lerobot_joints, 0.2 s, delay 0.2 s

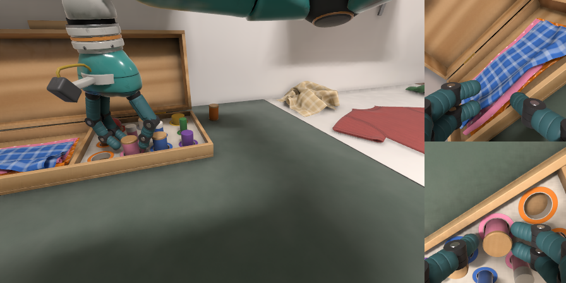R joints 91 33 -64 91 69 -95 21, 505 -19 45, 8 -4 -100, 59 81 1, 32, tips 0 -25 146, 12 24 146, -12 24 147. L joints 15 3 8 140 11 -70 39, 485 243 84, 88 -10 -47, -41 -66 -63, 29, tips 0 24 145, 12 -23 147, -12 -23 147. Torso joints 414. Base. Head -24 30. Camera 183 -37 208, 79 -35 -50, -41 -91 0
{"right_j1.pos": 91.3, "right_j2.pos": 32.7, "right_j3.pos": -64.0, "right_j4.pos": 91.2, "right_j5.pos": 68.8, "right_j6.pos": -95.4, "right_j7.pos": 21.0, "right_grip.pos": 25, "right_thumb_x.pos": 0.0, "right_thumb_y.pos": -24.9, "right_thumb_z.pos": 145.5, "right_index_x.pos": 11.5, "right_index_y.pos": 23.6, "right_index_z.pos": 146.2, "right_middle_x.pos": -11.5, "right_middle_y.pos": 24.0, "right_middle_z.pos": 146.8, "left_j1.pos": 14.8, "left_j2.pos": 3.4, "left_j3.pos": 8.4, "left_j4.pos": 139.5, "left_j5.pos": 11.0, "left_j6.pos": -69.6, "left_j7.pos": 39.2, "left_grip.pos": 23, "left_thumb_x.pos": 0.0, "left_thumb_y.pos": 23.7, "left_thumb_z.pos": 145.4, "left_index_x.pos": 11.5, "left_index_y.pos": -22.6, "left_index_z.pos": 146.6, "left_middle_x.pos": -11.5, "left_middle_y.pos": -22.6, "left_middle_z.pos": 146.7, "t1.pos": 413.8, "forward.pos": 0.0, "left.pos": 0.0, "turn_left.pos": 0.0, "pan.pos": -23.9, "tilt.pos": 30.0}

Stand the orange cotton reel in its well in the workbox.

{"right_j1.pos": 92.2, "right_j2.pos": 33.0, "right_j3.pos": -63.2, "right_j4.pos": 91.8, "right_j5.pos": 69.7, "right_j6.pos": -96.6, "right_j7.pos": 21.3, "right_grip.pos": 25, "right_thumb_x.pos": 0.0, "right_thumb_y.pos": -24.5, "right_thumb_z.pos": 145.5, "right_index_x.pos": 11.5, "right_index_y.pos": 23.3, "right_index_z.pos": 146.1, "right_middle_x.pos": -11.5, "right_middle_y.pos": 24.5, "right_middle_z.pos": 146.8, "left_j1.pos": 14.8, "left_j2.pos": 3.4, "left_j3.pos": 8.4, "left_j4.pos": 139.5, "left_j5.pos": 11.0, "left_j6.pos": -69.6, "left_j7.pos": 39.2, "left_grip.pos": 24, "left_thumb_x.pos": 0.0, "left_thumb_y.pos": 23.8, "left_thumb_z.pos": 145.4, "left_index_x.pos": 11.5, "left_index_y.pos": -23.5, "left_index_z.pos": 146.8, "left_middle_x.pos": -11.5, "left_middle_y.pos": -22.9, "left_middle_z.pos": 146.2, "t1.pos": 413.8, "forward.pos": 0.2, "left.pos": -0.1, "turn_left.pos": 0.0, "pan.pos": -23.9, "tilt.pos": 30.0}
